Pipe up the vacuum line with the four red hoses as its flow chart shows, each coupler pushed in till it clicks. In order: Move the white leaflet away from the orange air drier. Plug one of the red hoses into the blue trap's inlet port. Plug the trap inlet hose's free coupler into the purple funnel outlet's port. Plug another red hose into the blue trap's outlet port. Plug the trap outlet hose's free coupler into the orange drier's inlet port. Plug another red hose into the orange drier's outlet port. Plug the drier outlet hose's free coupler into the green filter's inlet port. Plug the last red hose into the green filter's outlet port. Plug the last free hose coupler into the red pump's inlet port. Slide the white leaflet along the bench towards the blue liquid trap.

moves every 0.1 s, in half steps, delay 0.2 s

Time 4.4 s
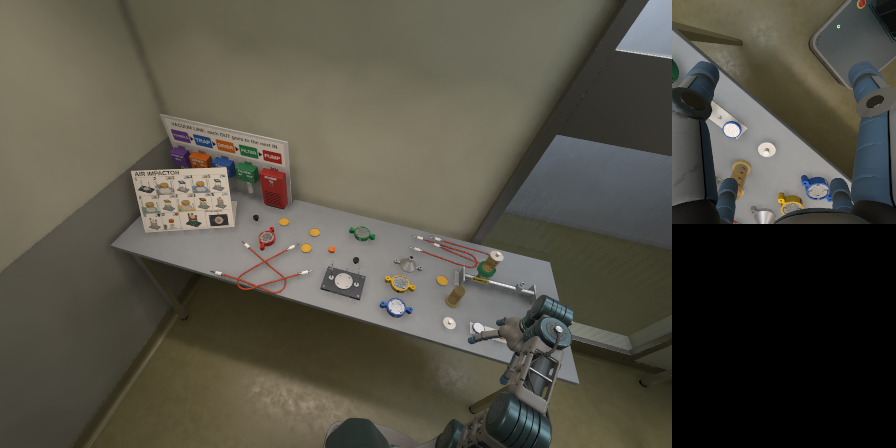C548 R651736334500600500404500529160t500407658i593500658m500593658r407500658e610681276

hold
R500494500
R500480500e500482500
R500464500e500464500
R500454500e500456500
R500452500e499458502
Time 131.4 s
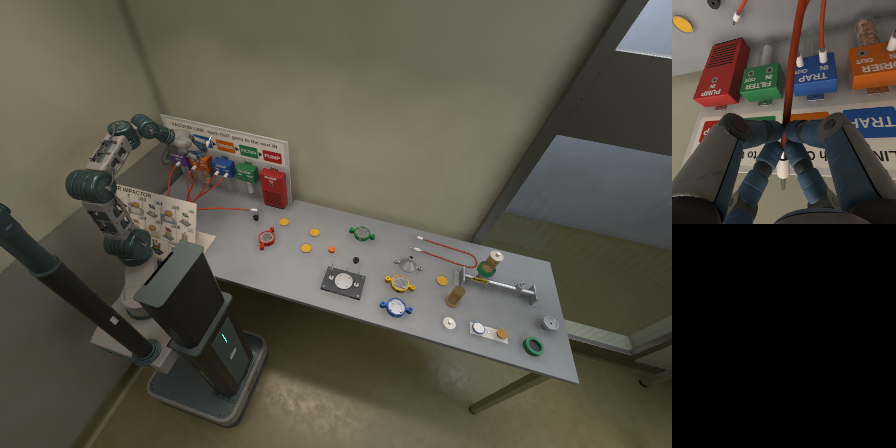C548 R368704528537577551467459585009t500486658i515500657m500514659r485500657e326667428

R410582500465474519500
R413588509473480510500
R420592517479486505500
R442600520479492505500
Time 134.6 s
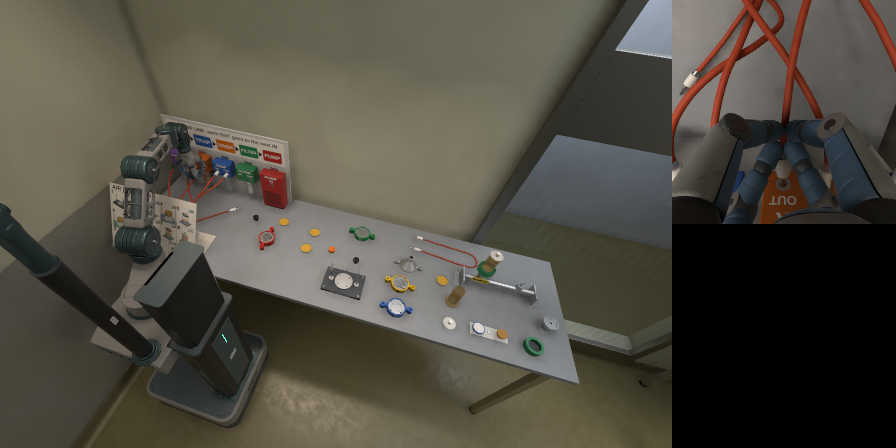C548 R344752548502600507450495587009t500486658i515500657m500514659r485500657e336684472

hold
R504498515
R508500530
R512500538
R514500536
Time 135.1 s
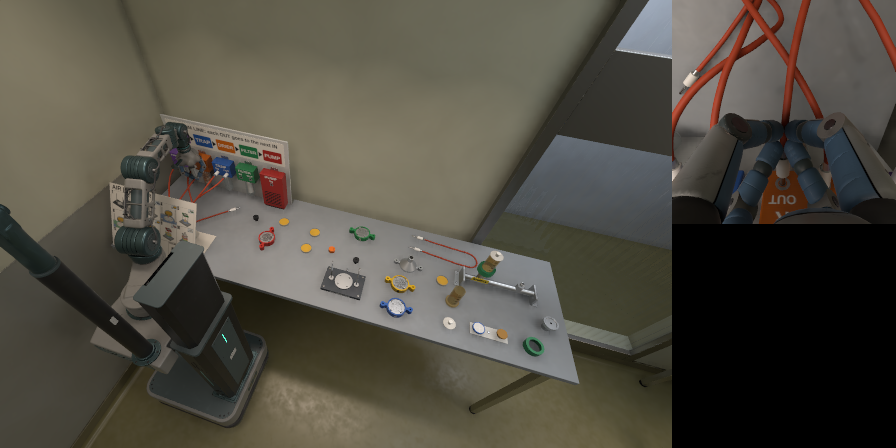C548 R344752549502600506450495587009t500486658i515500657m500514659r485500657e337685473

R514498539
R516502543506502499500t500522486i470500479m500467476r531500479
R510502527t500519489i475500484m500472481r525500484
Rt500515492i480500488m500477486r520500489
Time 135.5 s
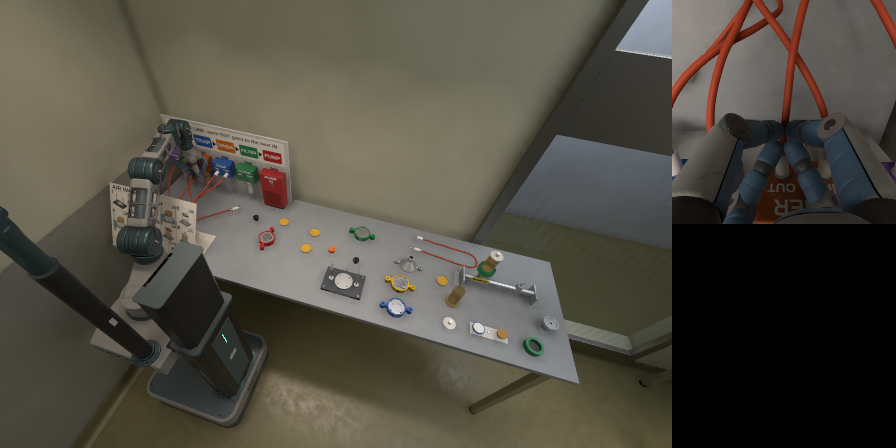C548 R345752554502600506450496587009t500486658i515500657m500514659r485500657e338691479

R507502515t500511495i486500493m500483491r514500493
R503502502t500507497i492500496m500489495r508500497
R502502494i493500496m500490495
R499502487
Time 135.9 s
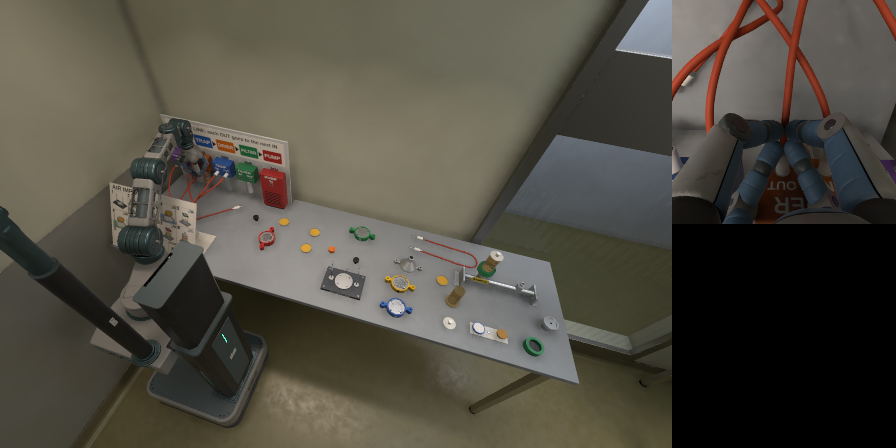C548 R345752554502600505450496587009t500486658i515500657m500514659r485500657e338692480

R496500488i491500496m500488494r509500496
Rt500508496i490500495m500487493r510500495
Rt500509495i489500494m500486492r512500494
Rt500510495i487500493m500484491r513500493
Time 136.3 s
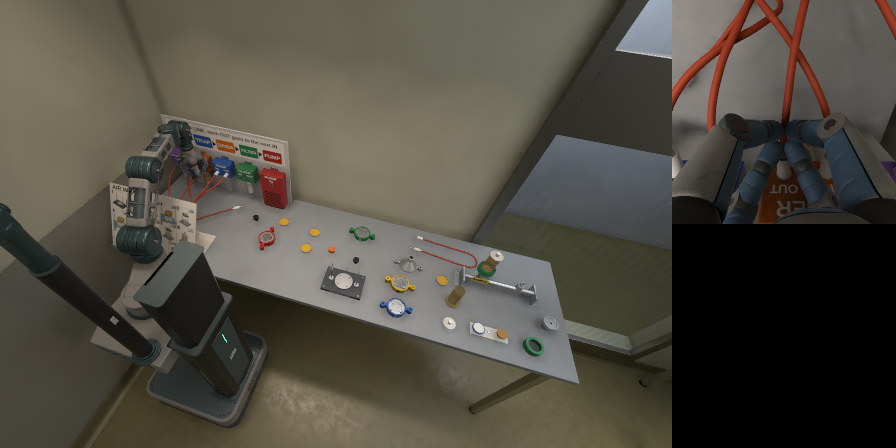C548 R345752552502600508451494587009t500486658i515500657m500514659r485500657e338687475

R497500493
R500500497t500504497i494500496m500492494r506500496
R500498500t500492499i507500499m500507498r493500499
R501496498t500484500i516500500m500516499r485500501
R499492494t500482501i518500501m500518500r482500502
R497486490m500514500r486500501
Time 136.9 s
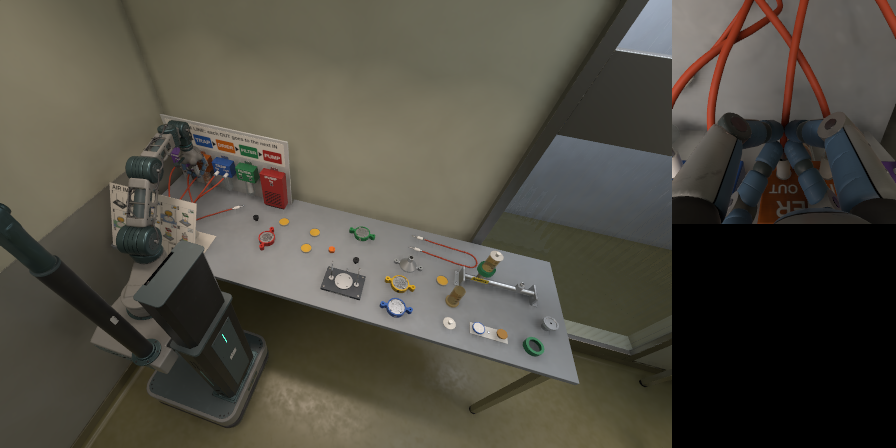C548 R345752553502600508451494587009t500486657i515500657m500514658r485500657e338688476

R496478488t500495500i506500500m500507500r494500500
R496468485t500499500m500502500r499500500
R501462478
R524472463502506501500t500501500
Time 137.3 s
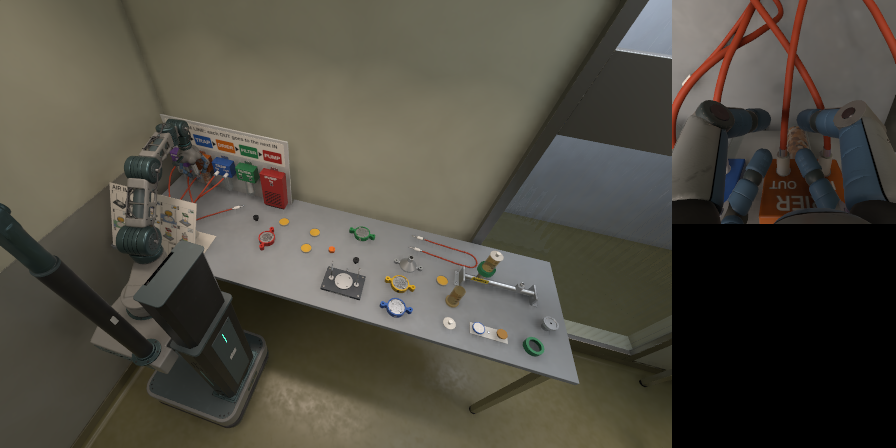C548 R345749551502600507451495587045t500468658i532500657m500531657r468500657e337686474

R556488449504514501500
R581506440508520506500
R593520438509524511500
R597534441508530516500
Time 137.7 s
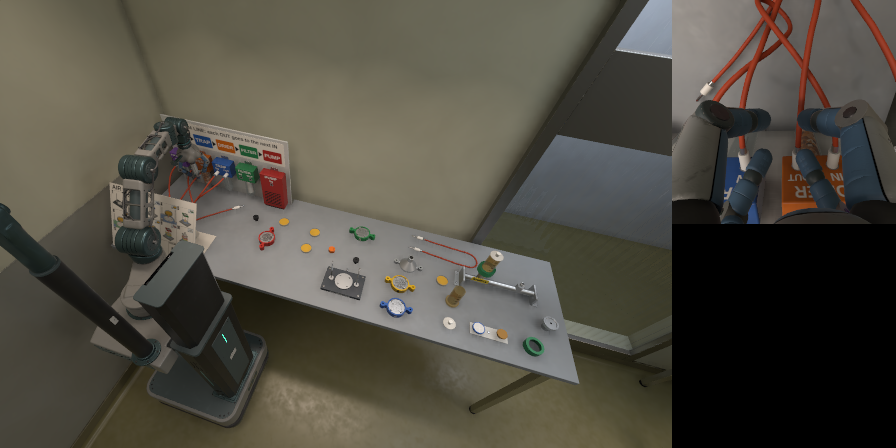C548 R350744544502600509455493589044t500469658i532500657m500532658r468500658e339679466

R596546447509532519500
R587562456510536517500
R576574465508542516500
R547590482504544512500
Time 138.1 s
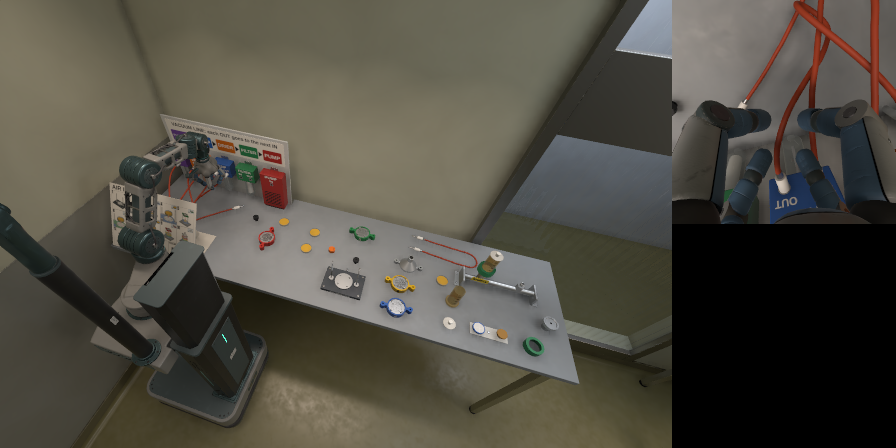C548 R371751532495598516476483596044t500469658i532500657m500532658r468500658e349674455

R526604494494546508500m500491498
R504596508491534506500m500492498
R481562509492518504500m500497499
R480530503494508501500
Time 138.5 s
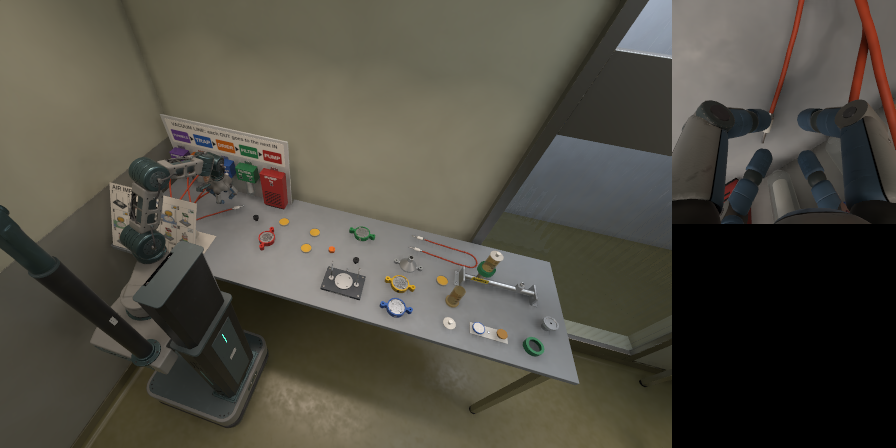C548 R381769528491597522508478597046t500469658i532500657m500534658r468500658e356676456

R492510501m500501501
hold
hold
hold
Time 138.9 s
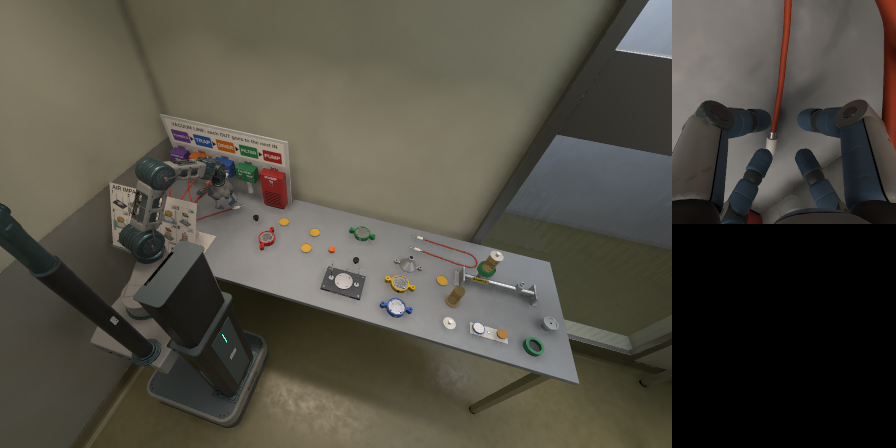C548 R379778529491598519517482597043t500469658i532500657m500531657r468500658e356679461

hold
hold
R510526510500502500500
R522552518
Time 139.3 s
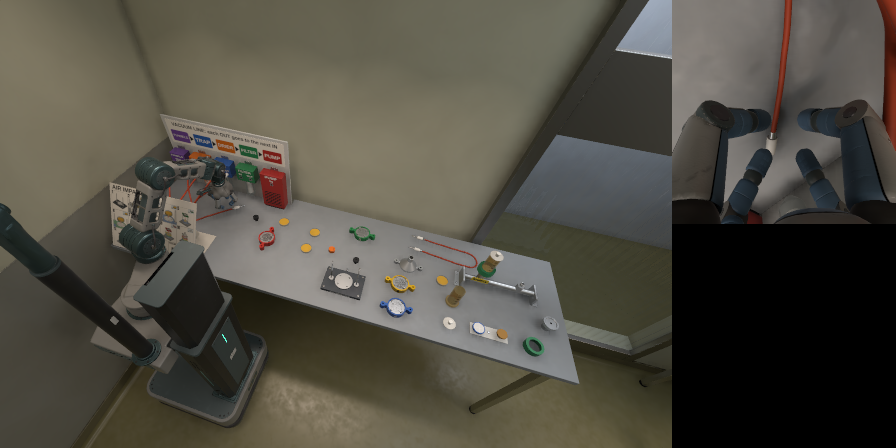C548 R379778529491598519517482597044t500469658i532500657m500532658r468500658e356679461

R520558514500502500500
R508548506
R499530502492506494500
R499518502484512488500
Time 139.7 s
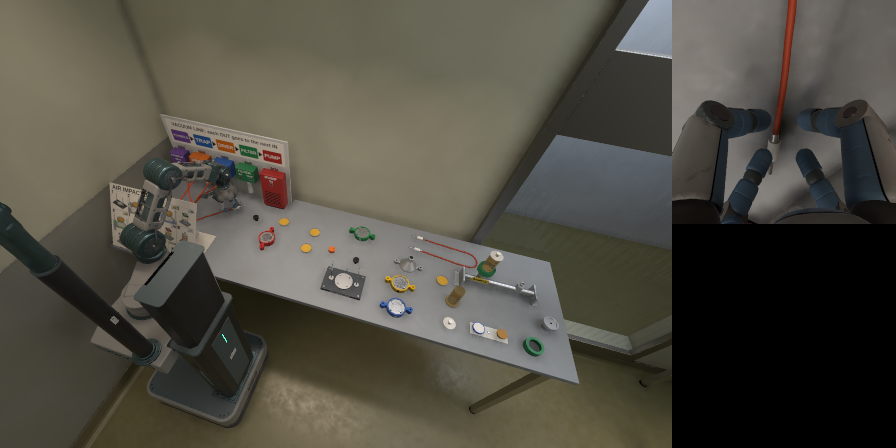C548 R382785531491598519518483597044t500469658i532500657m500532658r468500658e360683465

R496512502480512486500
R496512502484510488500
R499510502490508493500t500499500
Rt500498501
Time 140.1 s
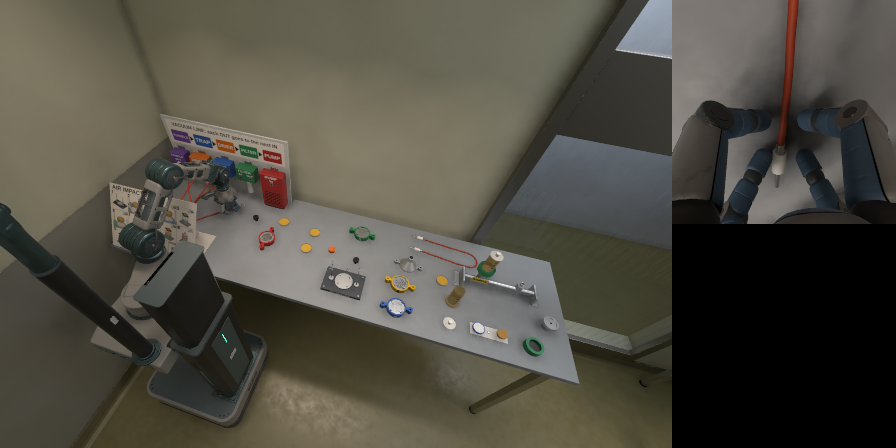C548 R382791531498599510523491597043t500470657i532500657m500532658r468500658e358687470

hold
Rt500497501
Rt500502501i496500500m500494499r506500499
Rt500503501r506500500
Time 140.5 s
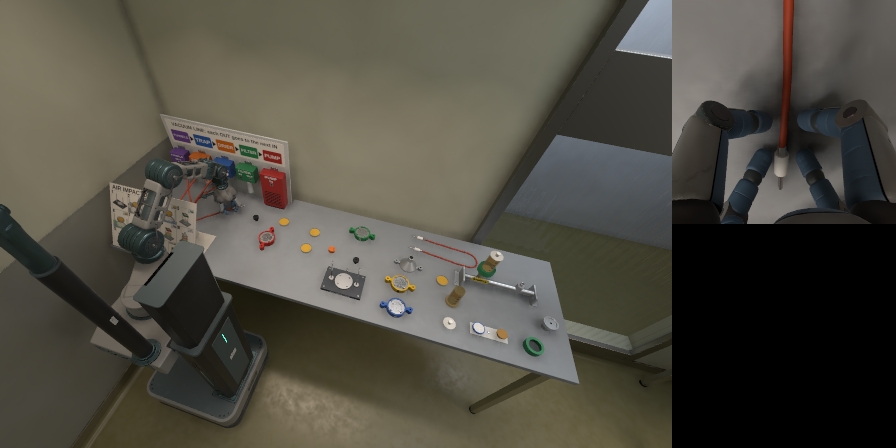C548 R382792531502600505527494596042t500470657i532500657m500532658r468500658e356688473

Rm500494500
Rt500504500i496500500m500495500r505500500
Rt500504500i496500500m500496500r505500500
Rt500504500i496500500m500495500r505500500
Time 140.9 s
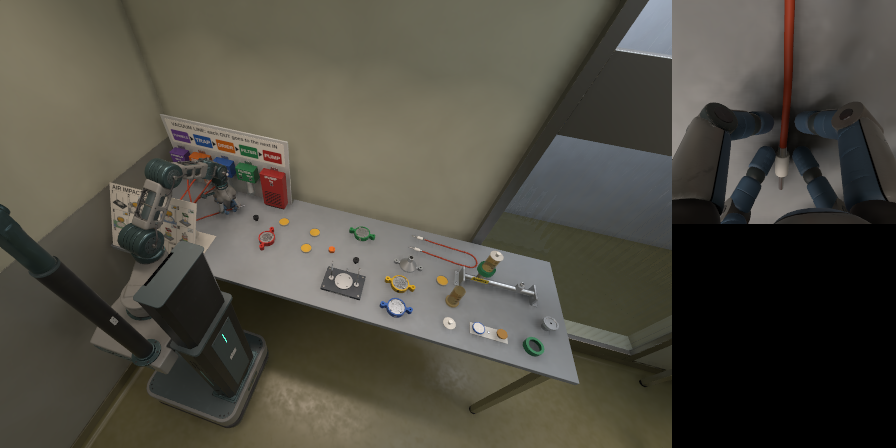C548 R382792531502600505527495596034t500473657i528500657m500526657r474500658e356688472

Rt500504500i496500500m500495500r505500500
Rt500503501i496500500m500495500r505500500
Rt500503501i496500500m500495500r505500500
Rt500503501i496500500m500495500r505500500
